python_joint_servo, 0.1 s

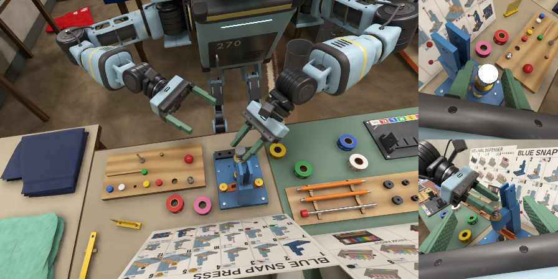R joints 119 78 -90 131 -107 11 19, 506 -190 278, 64 75 -17, 76 -65 0, 100. L joints 129 18 -99 91 -92 36 16, 586 -95 205, 36 -67 -65, -88 -47 0, 42. Torso joints 395. Base. Camera 876 -165 734, -54 -2 -84, 11 99 -9
right.servo_j([2.076, 1.368, -1.566, 2.290, -1.870, 0.199, 0.324])
right.gripper.move(0.100)
left.servo_j([2.244, 0.313, -1.723, 1.582, -1.604, 0.627, 0.276])
left.gripper.move(0.042)
torso.move(0.395)
base.move(0.000, 0.000, 0.000)

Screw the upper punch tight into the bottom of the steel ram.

right.servo_j([2.086, 1.364, -1.591, 2.277, -1.809, 0.195, 0.254])
left.servo_j([2.255, 0.327, -1.726, 1.599, -1.596, 0.628, 0.278])
